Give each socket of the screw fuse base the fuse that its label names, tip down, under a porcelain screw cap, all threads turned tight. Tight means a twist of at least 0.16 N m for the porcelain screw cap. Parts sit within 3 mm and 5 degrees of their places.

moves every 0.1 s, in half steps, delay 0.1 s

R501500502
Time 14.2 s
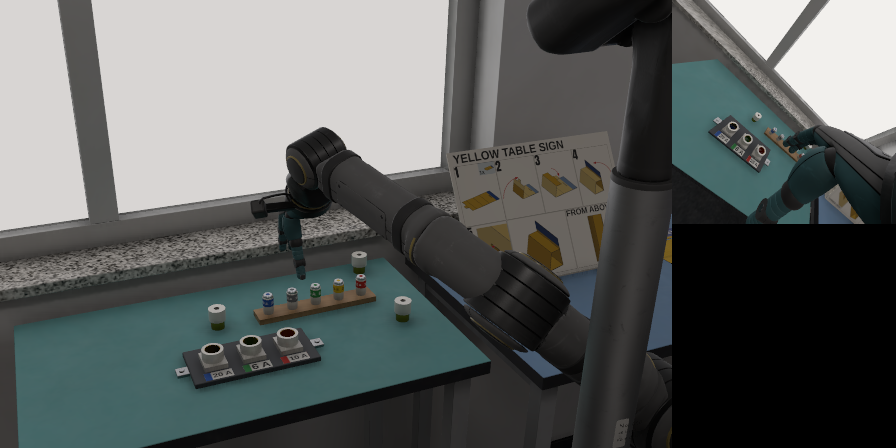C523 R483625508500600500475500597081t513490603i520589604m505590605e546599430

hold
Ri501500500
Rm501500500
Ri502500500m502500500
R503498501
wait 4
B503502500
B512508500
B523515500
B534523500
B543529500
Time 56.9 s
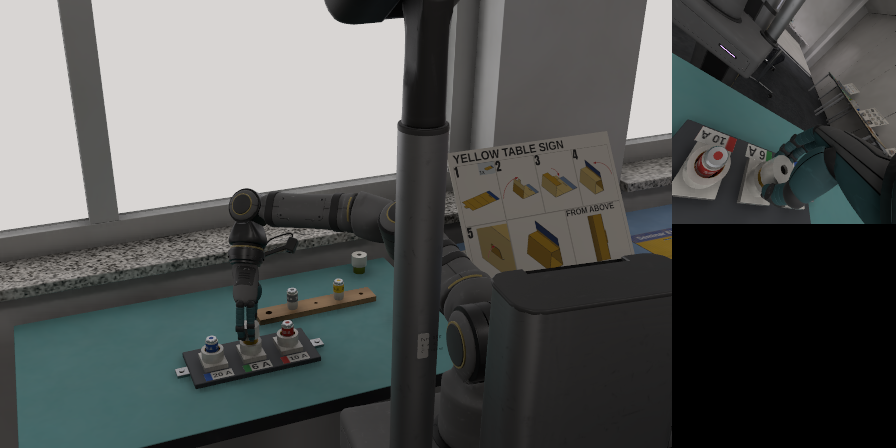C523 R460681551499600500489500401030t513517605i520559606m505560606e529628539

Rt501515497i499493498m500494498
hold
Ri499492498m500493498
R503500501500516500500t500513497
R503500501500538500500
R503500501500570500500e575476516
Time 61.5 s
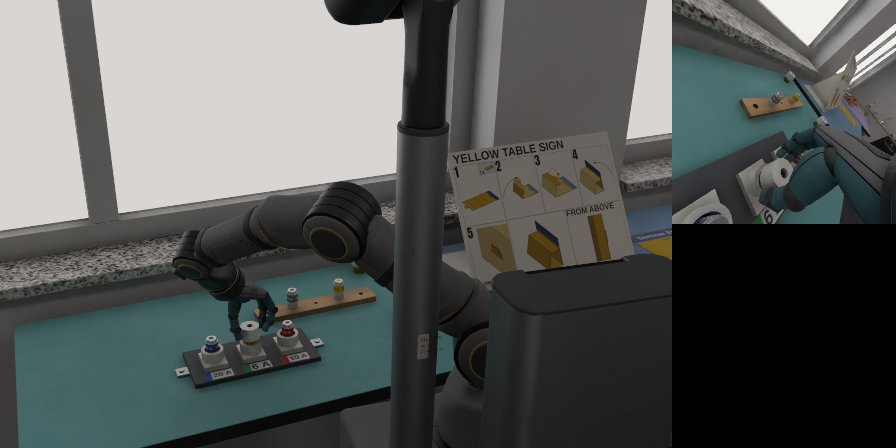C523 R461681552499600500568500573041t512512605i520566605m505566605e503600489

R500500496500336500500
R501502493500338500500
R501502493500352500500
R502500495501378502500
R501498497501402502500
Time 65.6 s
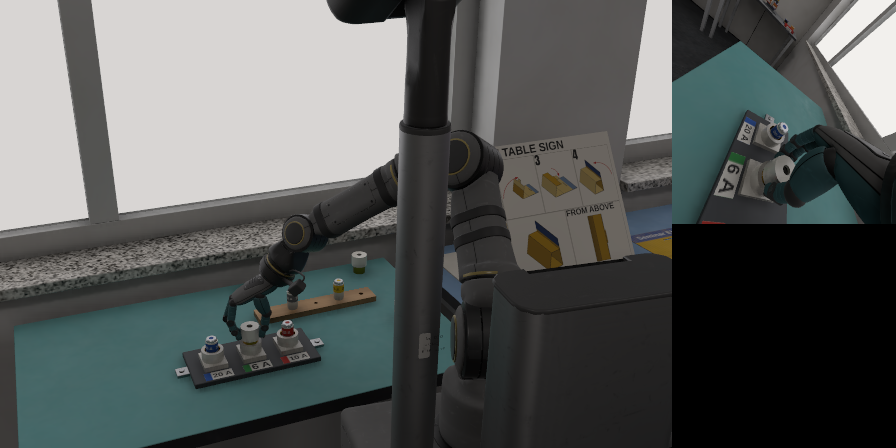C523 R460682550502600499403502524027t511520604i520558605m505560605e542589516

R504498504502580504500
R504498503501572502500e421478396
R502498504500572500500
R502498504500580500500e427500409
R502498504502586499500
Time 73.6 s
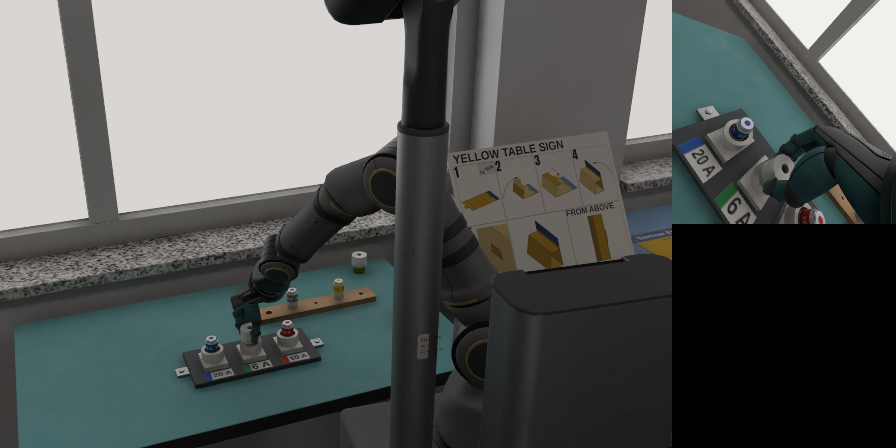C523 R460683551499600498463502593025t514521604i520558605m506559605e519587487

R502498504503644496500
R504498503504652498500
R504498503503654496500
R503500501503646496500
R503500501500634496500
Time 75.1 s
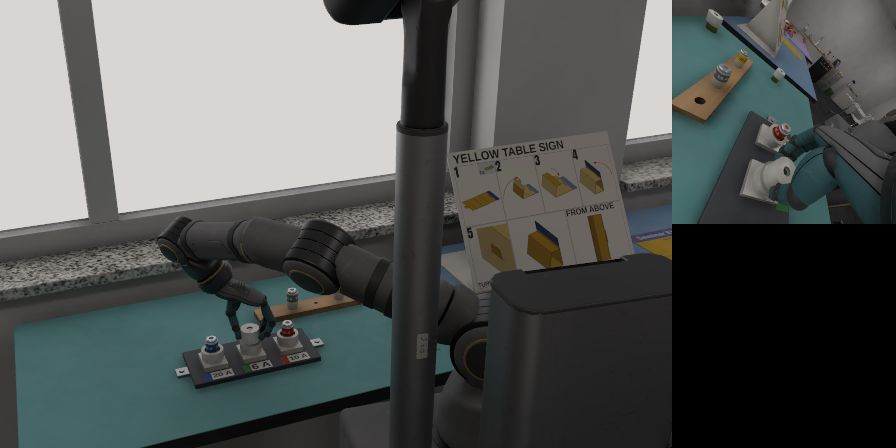C523 R460683552499600501600501493024t504521603i520555605m506559605e494620500

R504498494497564499500t515540479m498478490
R504500494497562499500
R501498493497554499500t518540479e522528552
R501498493498536501500
R502498499500494500500e497500495
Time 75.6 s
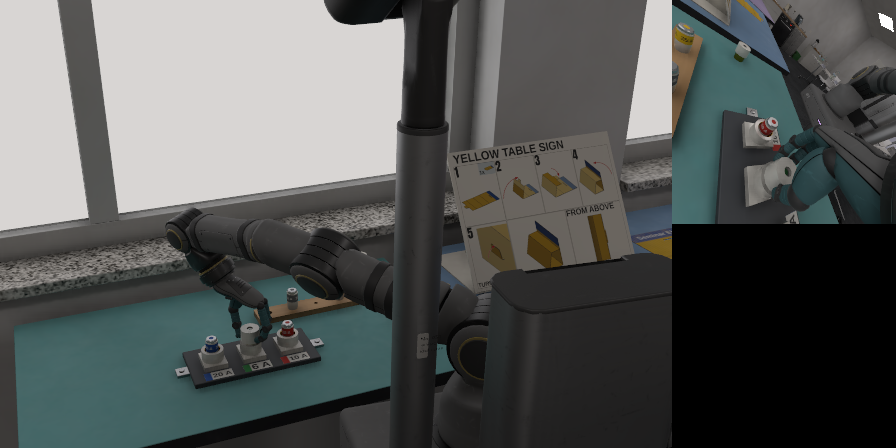C523 R461683552500600501590500455022t502522603i520555605m501559605e496628510

Rt521540479
hold
Rt521541478i497482492
hold
Rt517534486i497486495m503483493
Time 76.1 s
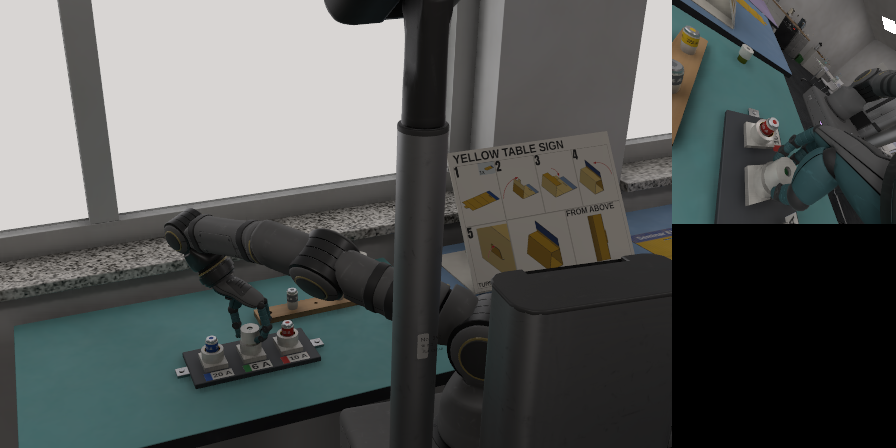C523 R461683552500600502592500461022t504521603i521554605m501558605e495628509

Rt506512498i498495499m502494499
R504496500t499499500i499501500m499500500
Ri499501500m499501500
R502494499t501499500i499502500m499502500
Rt501499500i499503500m499502500
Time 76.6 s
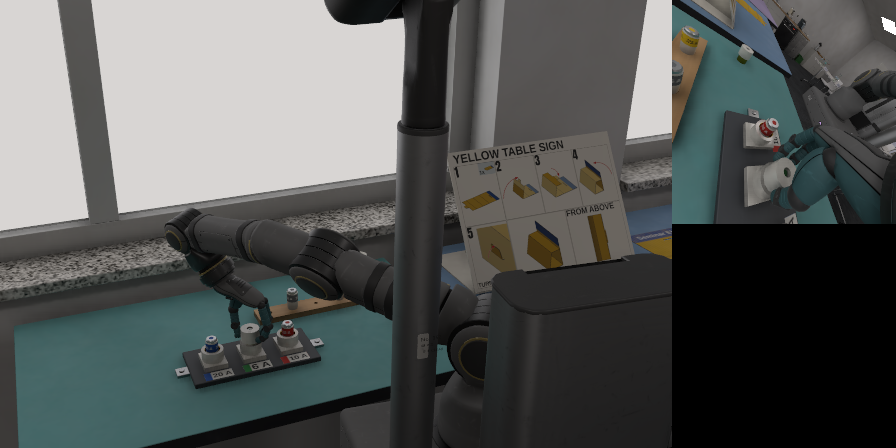C523 R461683552500600501592500461027t502518603i521556605m501560605e495628509

R502490499500498500500t503494500i500506500m500506500
R503472501500486500500t507489500i500513500m502511500
R506454504500470500500t508491501i500511500m503509500
R530442514500448500500t507496501i499506500m504504500
R558444527500430500500m503499500
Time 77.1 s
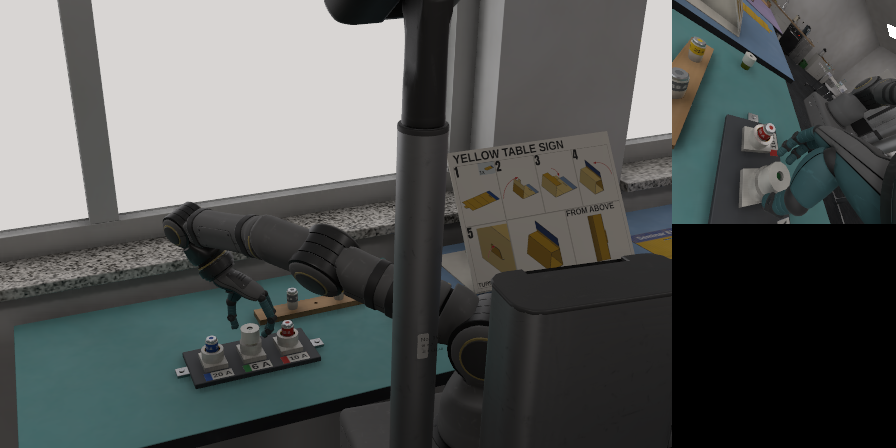C523 R461679552500600501595500469048t509509604i521569605m503570605e495626508

R601458545500412500500t502501500
R635474559499402498500t501501500
R659486570499394498500
R668494572498390496500
R671500573498390496500
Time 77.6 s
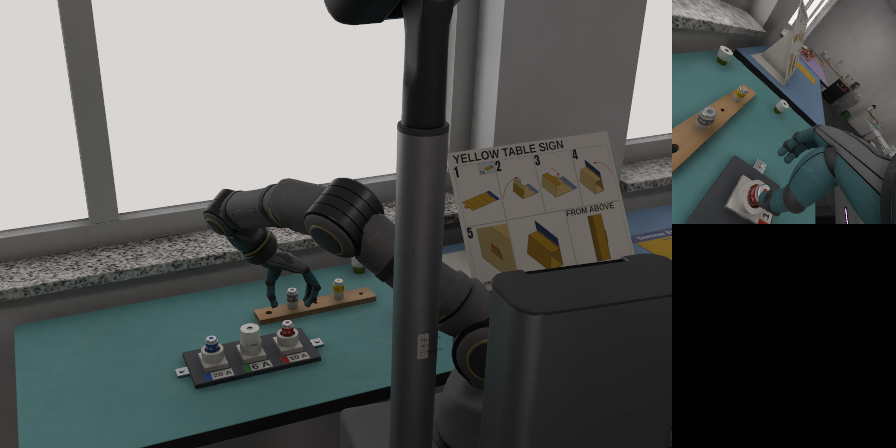C523 R482672562499600501597501526047t512510604i520569605m505569605e502603494

R671502573498390496500
R671504573499390498500
R667504570500390500500
R659510566500398500500
R644514559500410500500
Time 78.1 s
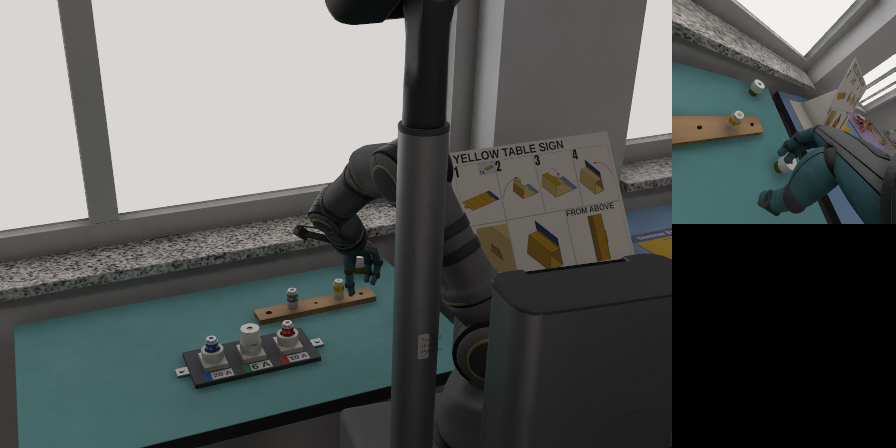C523 R517672578500600499550501587046t512510604i520569605m505569605e528583492

R611522547502430499500
R577524533503448501500
R543522519
R521514510503484501500
hold
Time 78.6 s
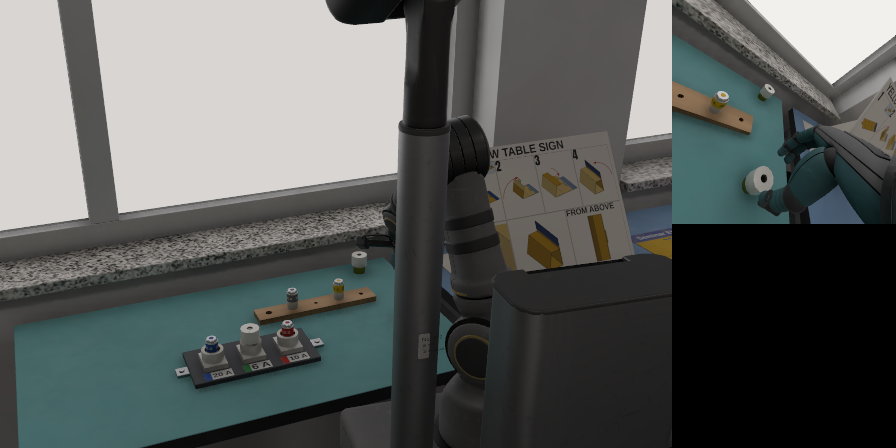C523 R531676584500600499518501598046t512510604i520569605m505569605e537581496

R504502503
hold
hold
hold
R504514503
R504530503t501502500i500498500m500498500
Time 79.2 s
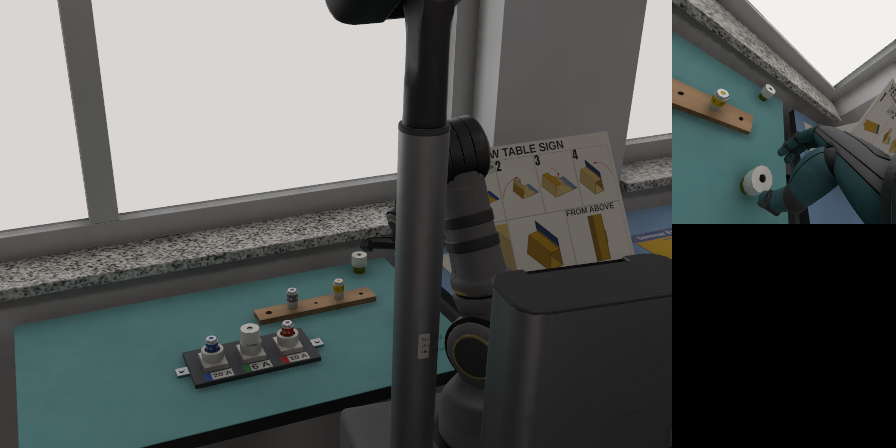C523 R532677584500600500516500599046t512510604i520569605m505569605e537581497

R504550503t501504500
R502558504t500502500m500498500
R501554502t500505500i500495500m500495500
R501542502m500495500
R501526502t500504500i500495500m500495500
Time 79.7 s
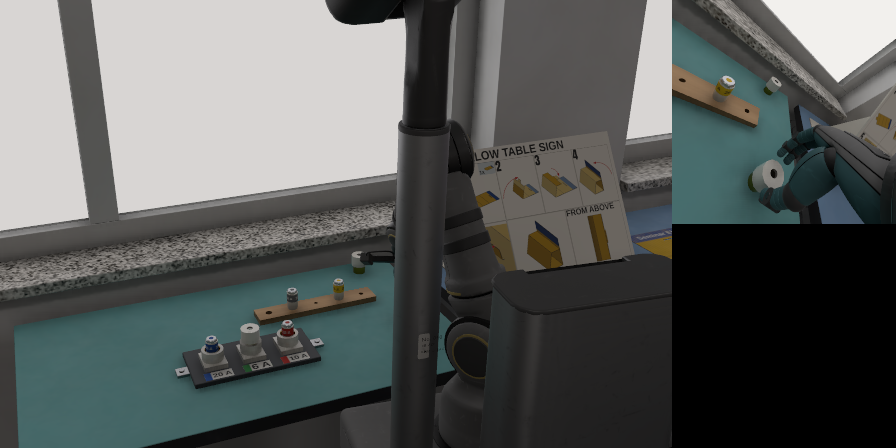C523 R532685585500600500516500599041t513513604i520566605m505566606e532584502

Rt500504500i500495500m500494500
Rt500504500i500495500m500495500
Rt500504500i500495500m500494500
Rt500501500i501500500m500499500
Rt500505499i500498500m500497499
R502498499500498500500t501511498i499496499m500495498
R502490499498482501500t501514497i499494498m500493497
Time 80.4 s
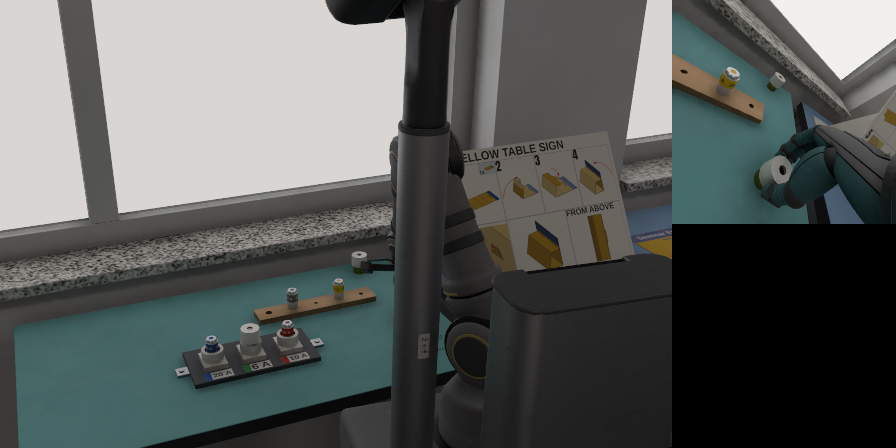C523 R532688585500600500516500599029t513517605i520559605m505558606e530586503

R502478499498466501500
R500468500500456500500t501514497i499493499m500492498
R498462501500454500500i499493499
R498460501502456499500
R498460501502458499500
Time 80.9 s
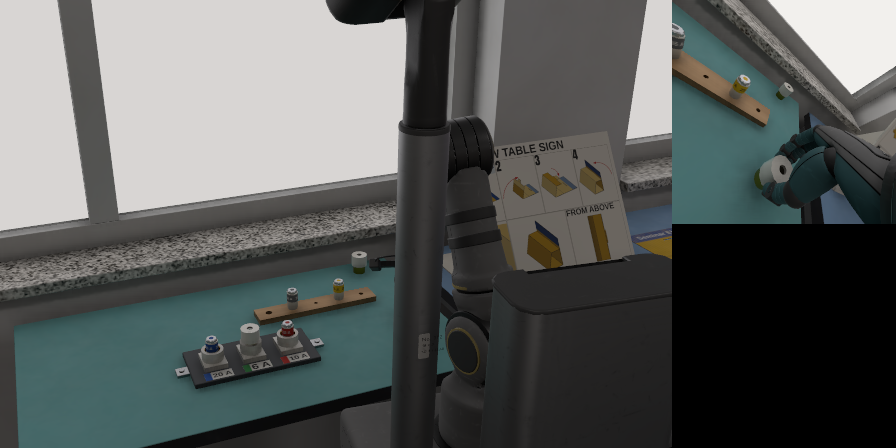C523 R532685584500600499497501600027t513518604i520558605m505558606e542583504

R498462501503460501500
R496462500501460502500e573498490
R493462499501456502500e572502491
R484456495499440503500e581510493
R475450490499424503500
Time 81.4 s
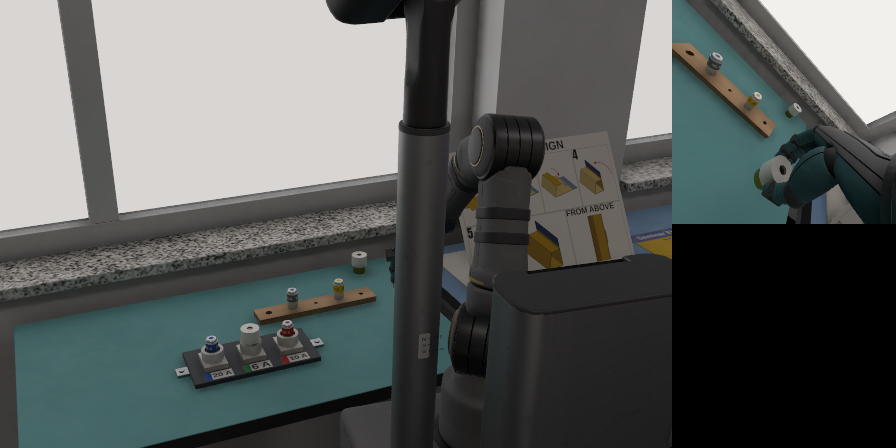C523 R531678584501600499467501595027t513518604i520558605m505557606e561582502

R464444487501406502500
R445448476502386504500
R427458467502370504500
R409472456500358504500
R396486449500352504500
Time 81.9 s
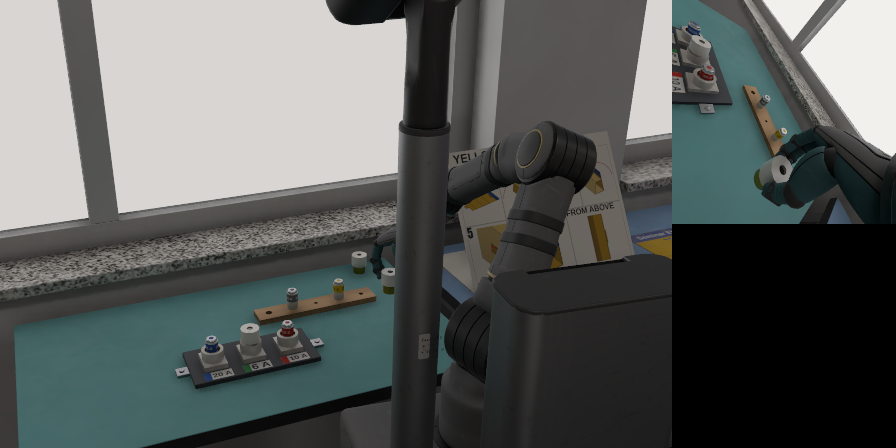C523 R523670580501600499420501560027t513518604i520558605m505557606e576587504

R389496444499348503500
R386502443499348503500
R384502442500348500500
R384502442500350500500
R385502441500350500500
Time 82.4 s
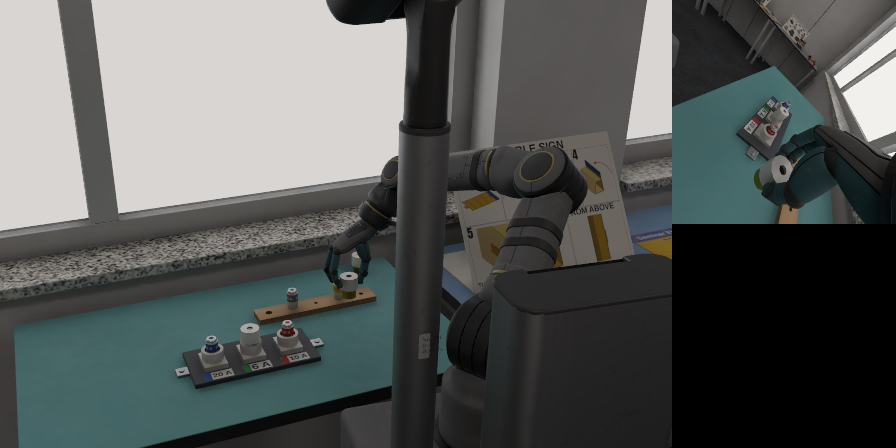C523 R503667570500600500406500466027t513518604i520558605m505557606e578604525

R389504444500352500500
R401506449500364500500
R418508456499382498500
R441510467499408498500
R461514477499432498500
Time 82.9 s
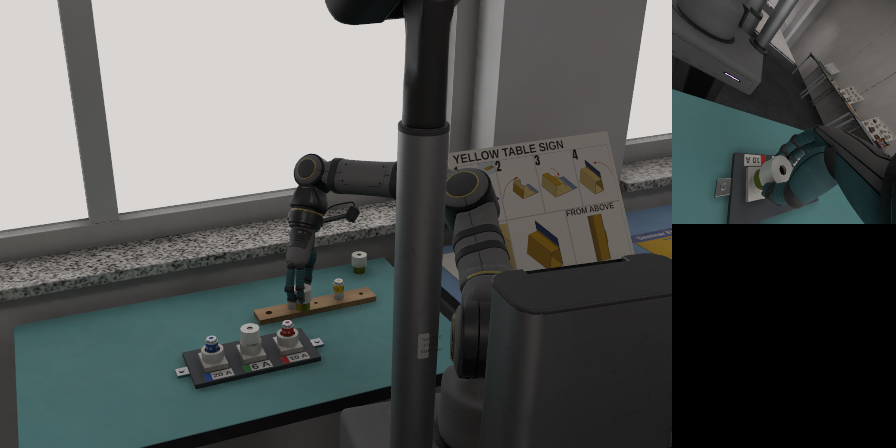C523 R482668560499600500472500404027t513518604i520558605m505557606e549617540

R480514488500460500500
R490514494
R497510499500492500500
R500506500
hold
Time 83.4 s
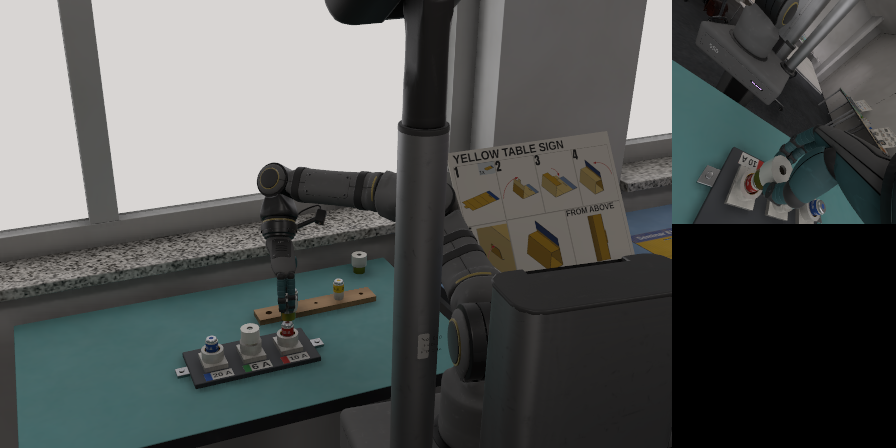C523 R477671557500600500502500400027t513518604i520558605m505557606e538621540

hold
hold
R500502500
R499506498
R499510498
R499512498
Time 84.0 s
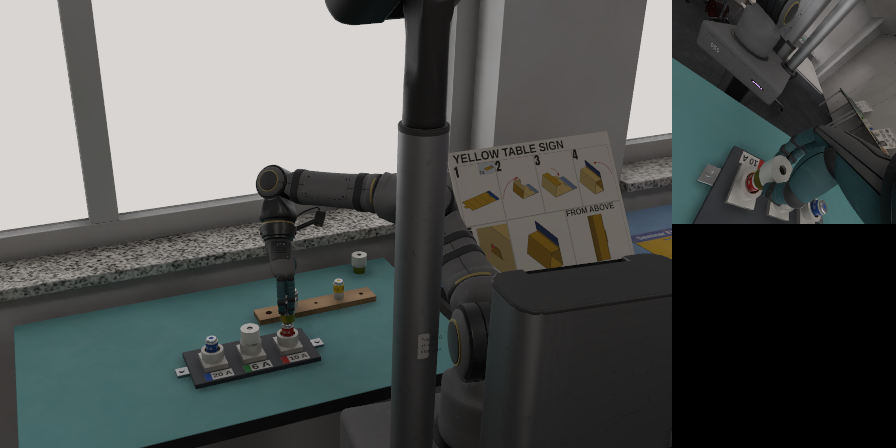C523 R477672557500600500503500400027t513518604i520558605m505557606e538622540

R499512498
R500512500
R500512500
R502514499
R502514499
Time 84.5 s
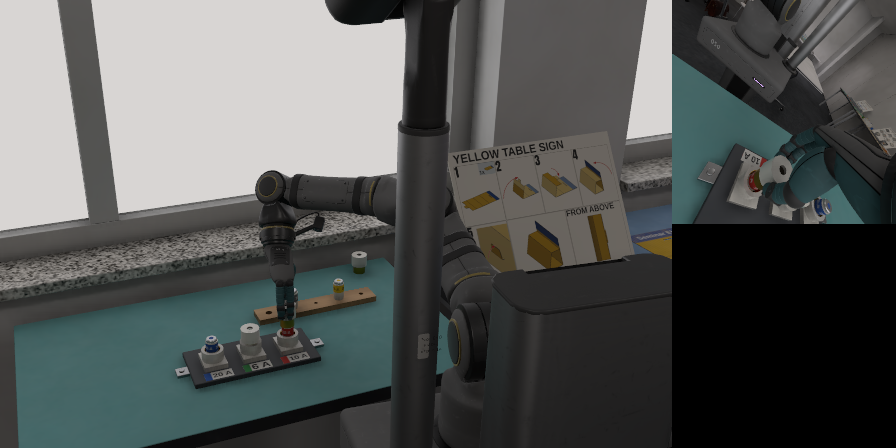C523 R476675557500600500502500400027t513518604i520558605m505557606e538622540

R502514499
R502512499501500502500
R501512502
R503512501
R501512502
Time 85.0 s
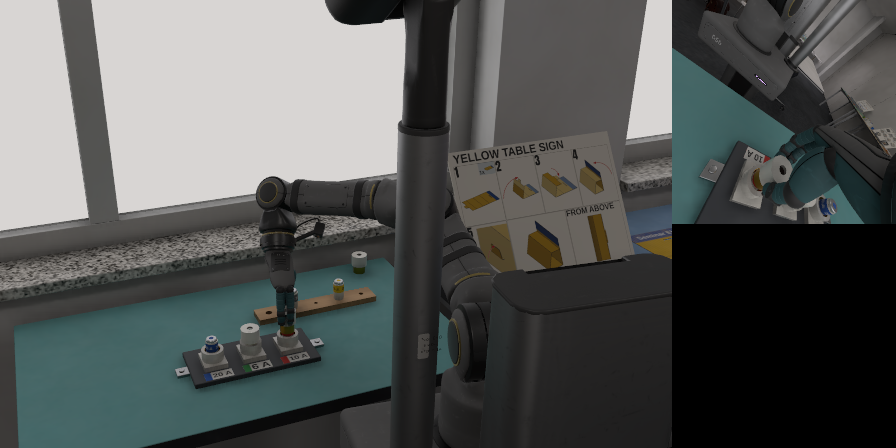C523 R476677557500600500503500400027t513518604i520558605m505557606e538623541

R502512499
R500512500
R502510499
R503510501
R503498501
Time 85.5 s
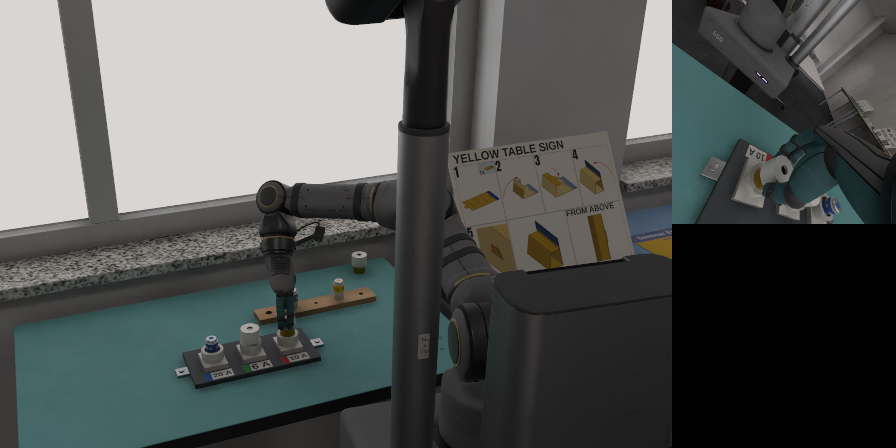C523 R476679557499600500503500400027t512519604i520558605m505558606e538624541

hold
hold
hold
hold
hold
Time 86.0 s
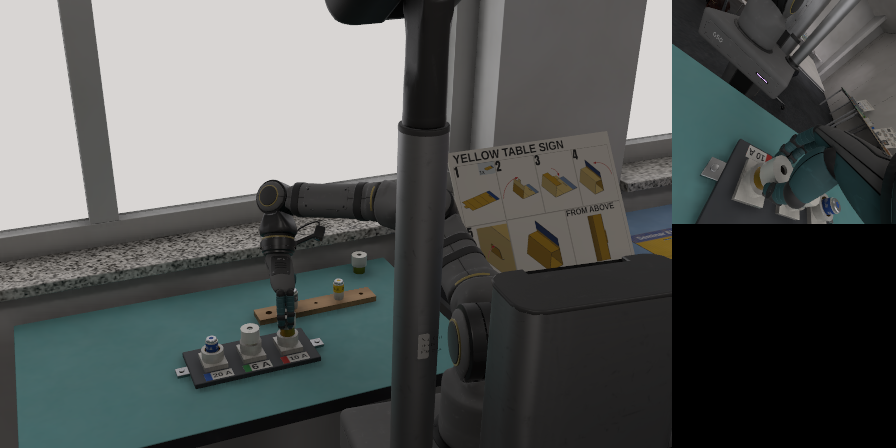C523 R476679557499600500502500400027t512519604i520558605m505558606e538624541

R501496502
R501492502
R501490502
hold
hold
hold
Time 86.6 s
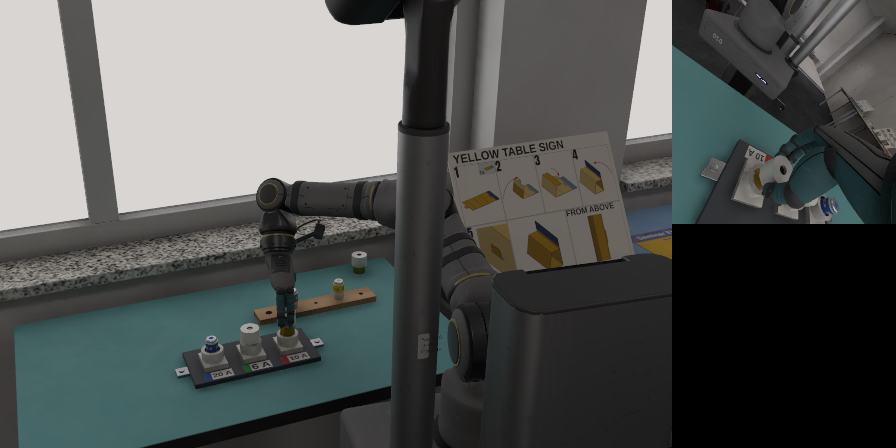C523 R476678557499600500503500400027t513519604i520558605m505558606e538623541

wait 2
R502498499498500501500
R502500499
R502504499
R502508499499500503500
R502512499
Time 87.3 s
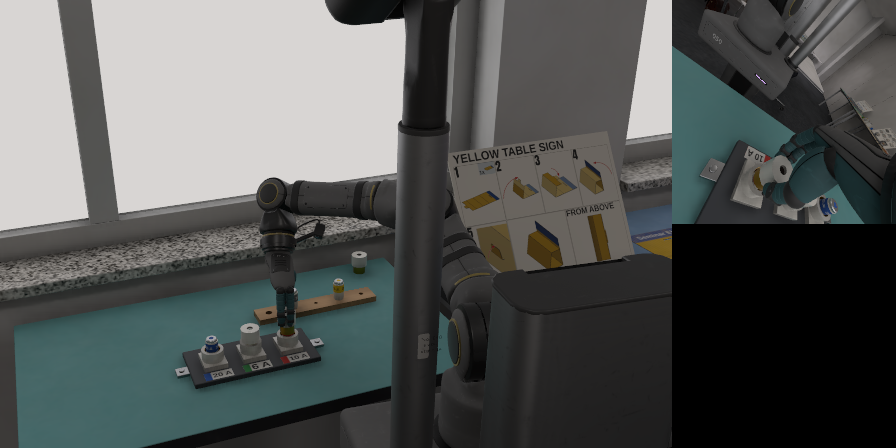C523 R476678557499600499502499400027t513519604i520558605m505558606e538624541

R502512499499500503500
hold
hold
hold
R500502500498500501500
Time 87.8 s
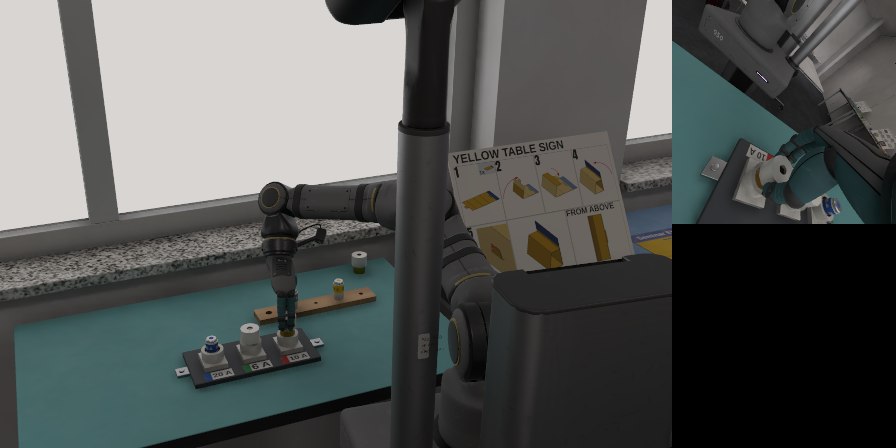C523 R477680557498600499502499400027t513519604i520558605m505558606e539624541

hold
R500500500500510500500
R500500500499528498500
R500500500501558497500
R499502503500588496500
R499502503502614495500
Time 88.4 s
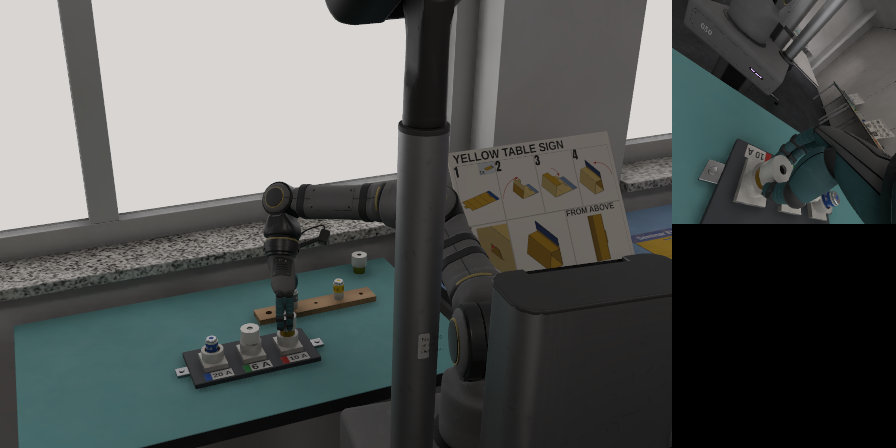C523 R476680557498600499491499400027t513519604i520558605m505557606e541623541

R500502504501634497500
R500500504499646498500
R503500505498652501500
R503502505498654501500
R503502505499654503500
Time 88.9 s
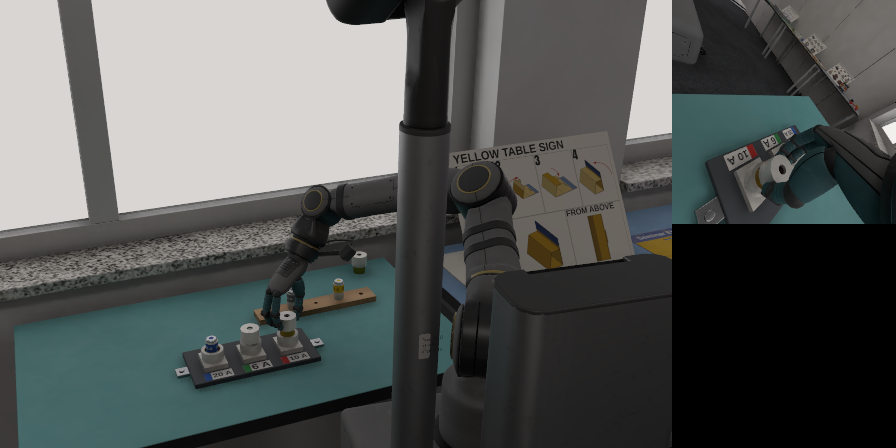C523 R476680557501600500414501450027t514518605i520558605m505557606e562606533

R504502504501652502500
R506504504500646500500
R507504505501634502500
R507502505501608502500
R507500505504582503500
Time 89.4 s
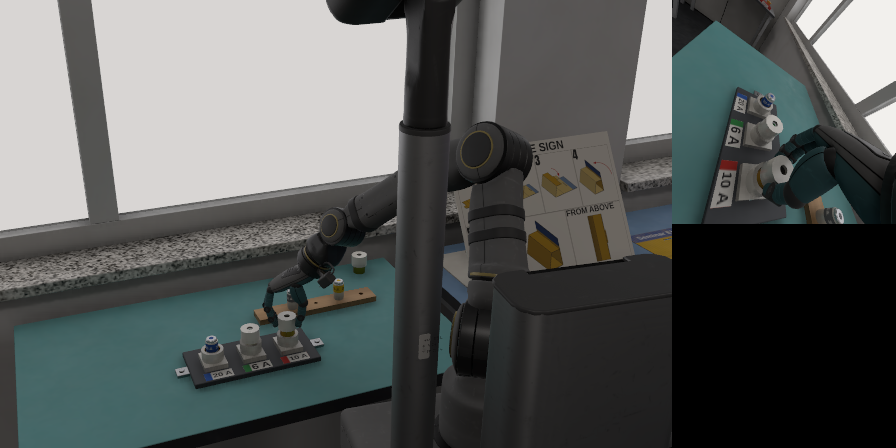C523 R477681557502600499406502535027t512518604i520558605m505557605e554588515

R505500506503562501500
R504500504503554501500e434486435
R504500504500550500500
R504500503500550500500
R504500503500554500500
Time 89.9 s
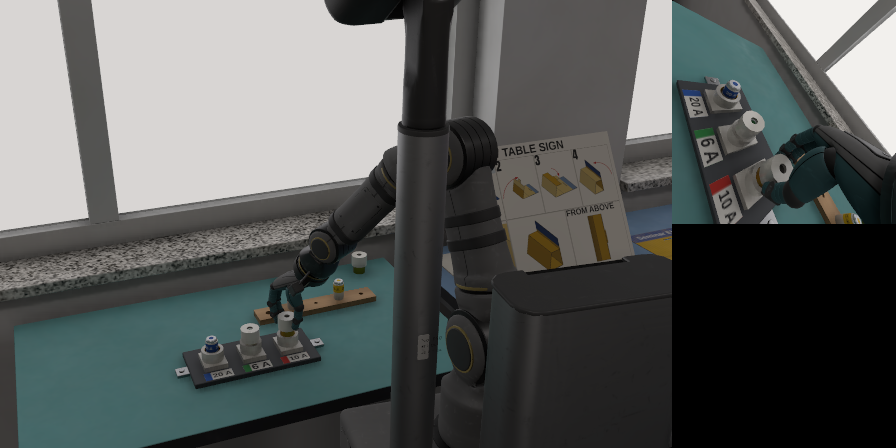C523 R477680558500600499432500573027t514519604i520559605m505557605e539582499

R504500503502562499500t499514497m500493497
R504500504501568497500e439510446
R504500504503572496500
R506500504503590496500
R506500504503614496500
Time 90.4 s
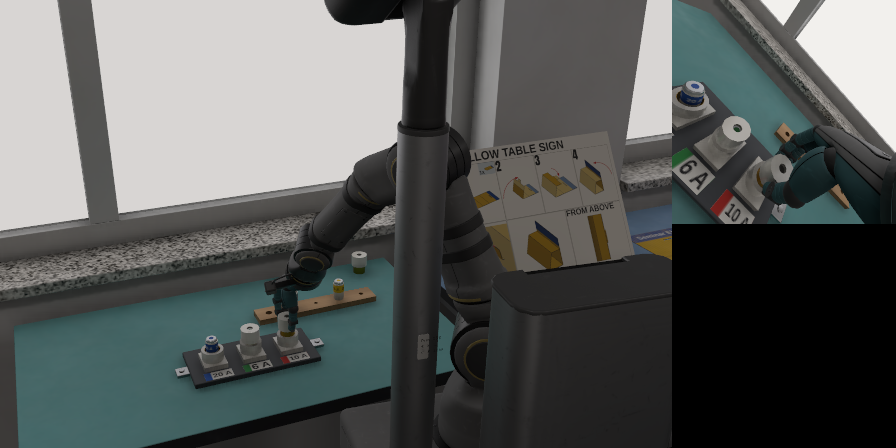C523 R477680557499600498467501594027t513519604i520559605m505557605e528582489

R505500502503636496500
R505500502502648495500
R505500497502654495500
R504500496500654496500i499495499m500496499
R502502495500654496500
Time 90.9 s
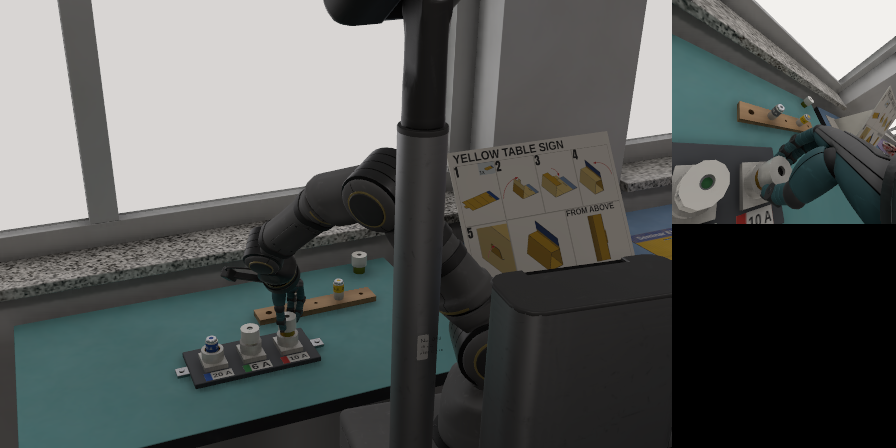C523 R478680558498600500558501582027t512516605i520556605m505555604e509593486

R500502496498654496500
R500502496496654497500
R500502496496654497500
R498502496496644497500t505516497
R498502496496632497500
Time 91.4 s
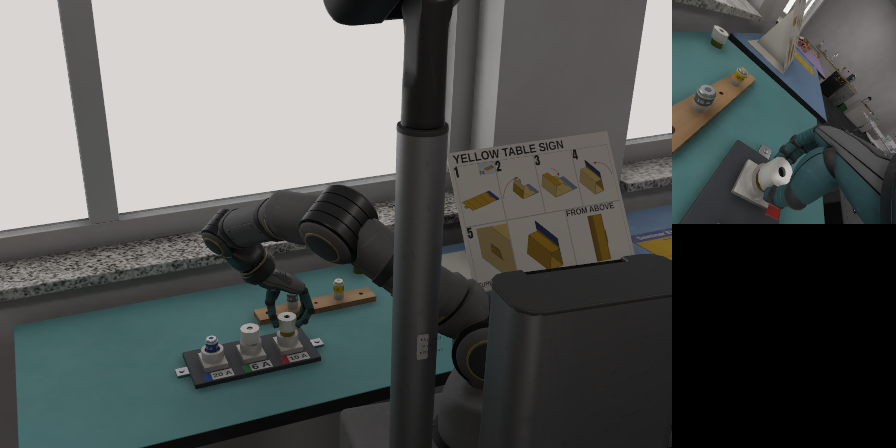C523 R478680557498600501600502503027t509517605i520556605m506556605e500607496

R498502496496606497500t506517497
R499502498495578498500t506515497i499496499
R501502502t502506499i500498499m500498499
R500502504497516499500t499499500i500499500m500499500
R501502506497484499500t499498500i500501500m500501500
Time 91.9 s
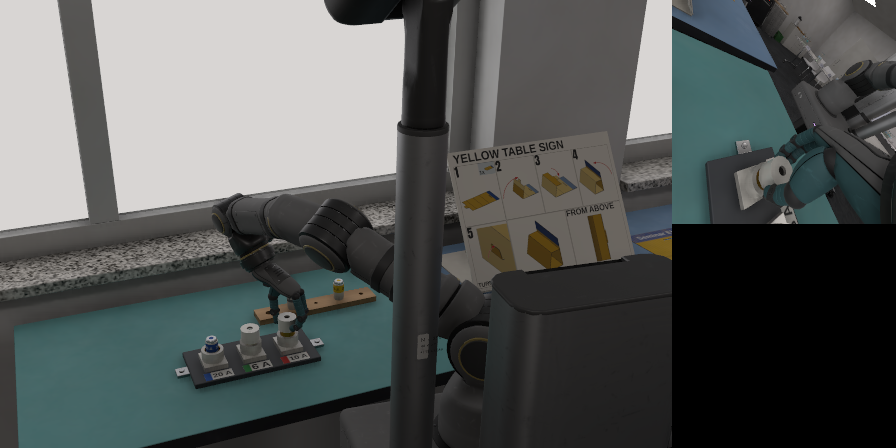C523 R477681557499600501579501439027t510517605i520558605m506557605e499616508

R500502504499454498500t500498500i500501500m500501500
R500502504500416500500t500497500i500502500m500502500
R500500500500384500500t500496500i500504500m500503500
R500498500500360500500t502496500i500507500m500508500
R502498499499346498500t503498500m500508499
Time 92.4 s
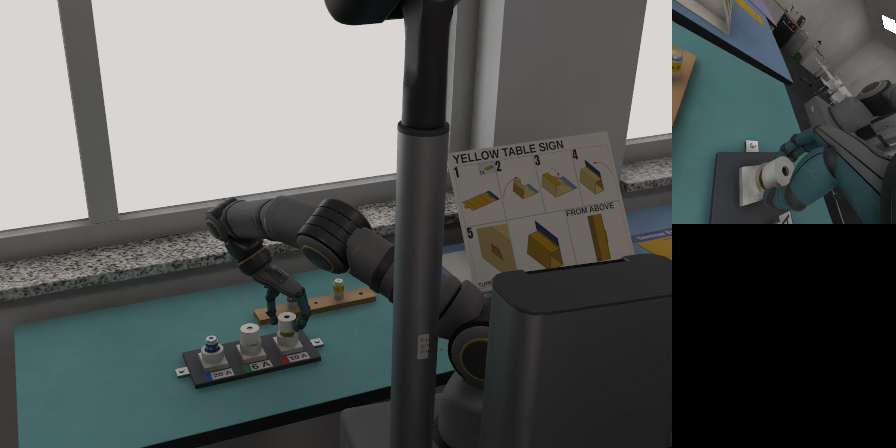C523 R477681558499600500594501466034t509514605i520560605m505561606e498614504

R501498497501340497500m500504500
R501498497501338497500t502501500
R499498498501338497500
R499500498501338497500
R498500496499338498500
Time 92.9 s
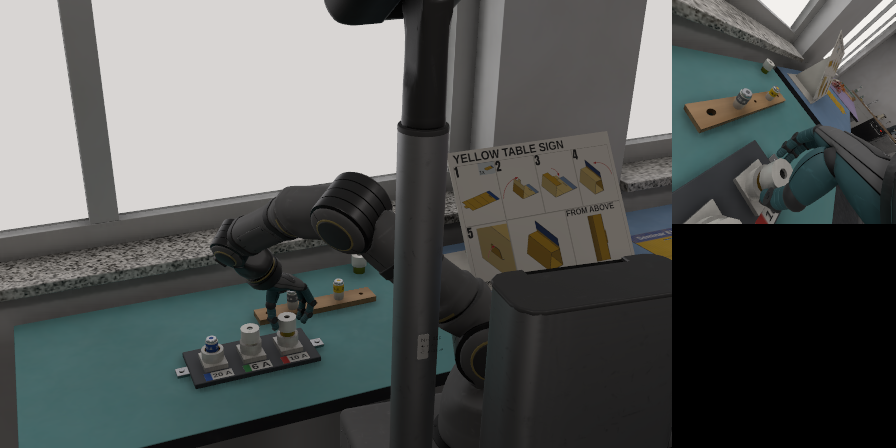C523 R477681558499600500578501563042t512512605i520566605m505567605e506597488

R499502494500340500500
R499502494500350500500
R501502493500364500500
R499502494500378500500
R501498497501398502500
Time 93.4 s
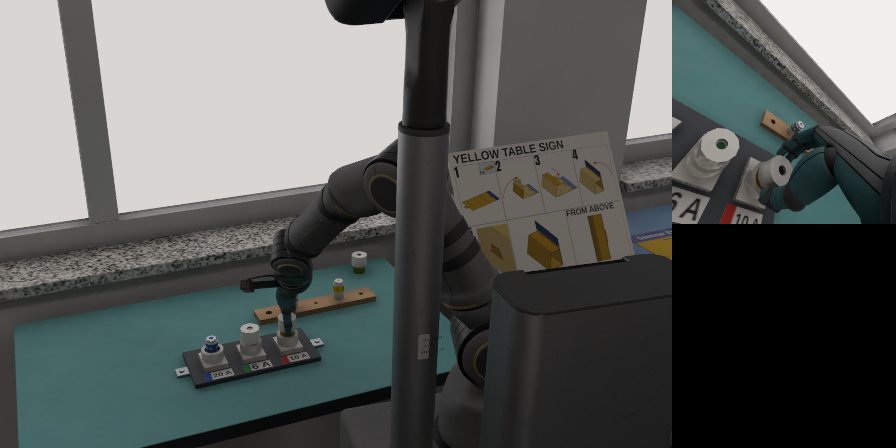C523 R477681558500600499488501599042t513512605i520566605m505566605e523584486

R501496502501420502500
R502494504504438503500
R502496504503448501500
R502496504501452502500
R499496503501452502500e562506561
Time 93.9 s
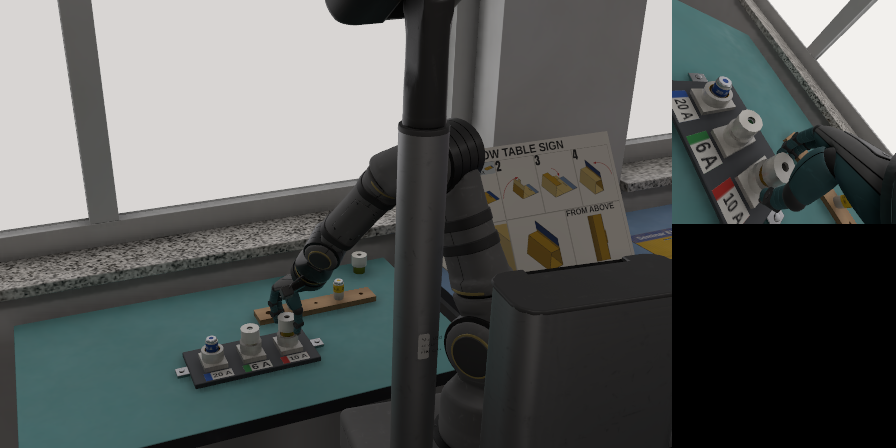C523 R477681557501600500435501576041t513512605i520566605m505566605e538582498

R499496503499450503500
R499496503498438501500e579524577
R499498503498424501500
R499494503499412503500
R499492503500394504500
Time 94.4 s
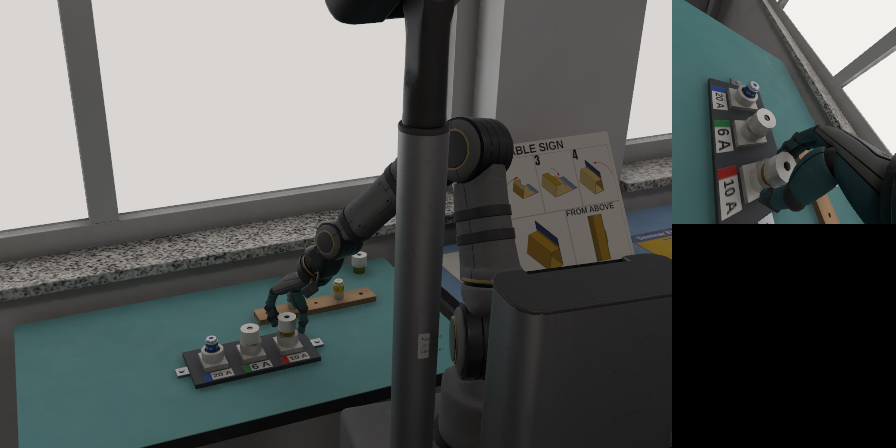C523 R477682557502600499414502551041t513512605i520566605m505566605e548584510

R500490504500374504500
R501492506500356504500
R504496507500346504500
R505500506499342503500
R506504504498342501500t500501500i500499500m500499500
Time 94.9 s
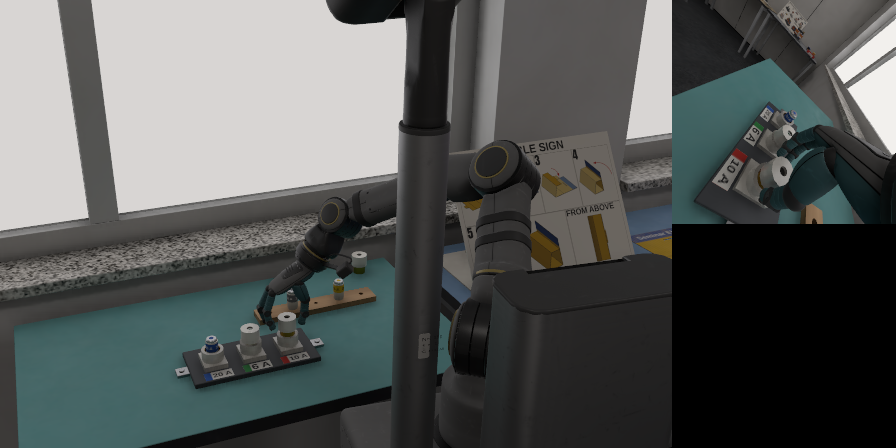C523 R477680557501600501404501471041t513512605i520566605m505566605e564604531

R505506502497350499500t500505500i500495500m500495500
R504506498497364499500m500495500
R504504498499390498500t500505500i500495500m500495500
R504504498498420496500t500505500i500499500m500495500
R502502499500450496500t500504500i500501500m500499500
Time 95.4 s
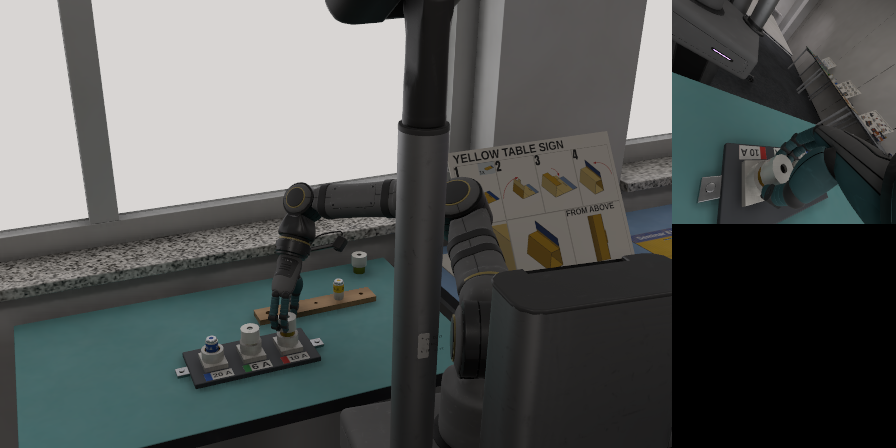C523 R477680557498600500467499405033t513517605i520562605m505562606e548621541

R502502499501474497500t500505500
Rt500504499i500497500m500497499
Rt500508498i499494499m500494498
Rt500513496i499492498m500491497
Ri499494499
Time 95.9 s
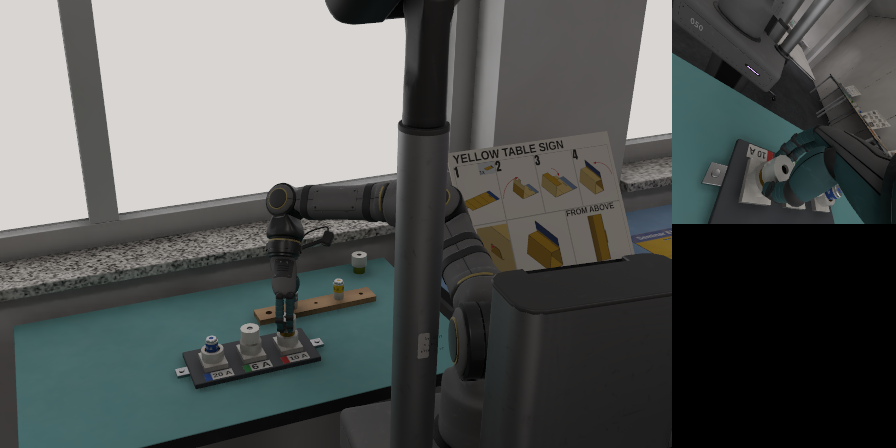C523 R477681557500600500489500401029t513519605i520561605m505561605e542623541

Rt500512497m500493498
R503498501500514500500t500509498i500496500m500495499
R503498501500532500500
R503500501500564500500
R500500500500592500500t500509498m500494498
R500500500500620500500t500510498m500493498
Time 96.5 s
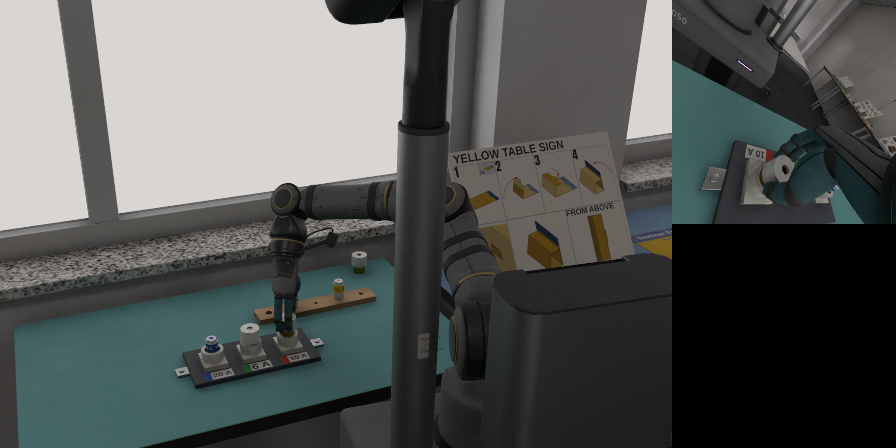C523 R477681557500600500476500403028t513520604i520560606m505560605e545622541

R501500502498640501500t501512498i499495499
R501500502498654501500t501513497i499494499m499492498
R501500502498662501500t501514497
R501500502498664501500
R503502501500662500500m500493498
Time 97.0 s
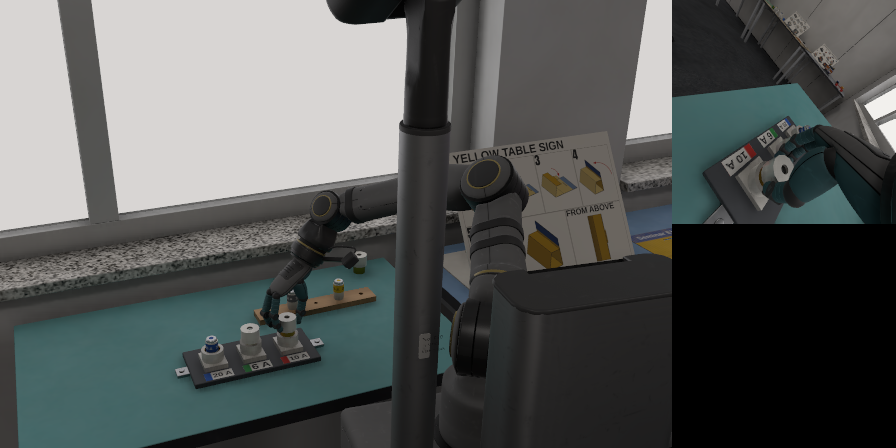C523 R477681557501600500409501458027t513519604i520559606m505559605e562607534

R504502503501640502500
R504500504502608504500
R504500504502580504500
R504500504501562502500
R504500504502556499500
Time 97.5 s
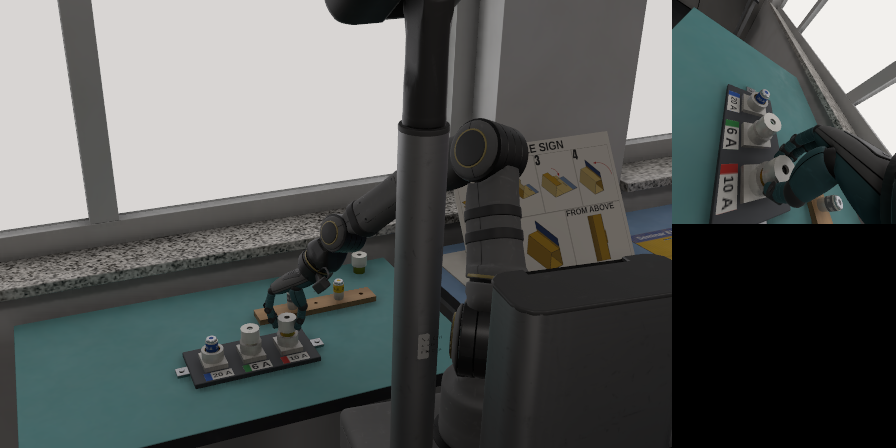C523 R477681557500600499411500546027t513520604i520559606m506560605e550585510

R504500503502552499500
R502500504502550499500e431484434
R502500504500550500500
R504500503500548500500
R504500503500548500500
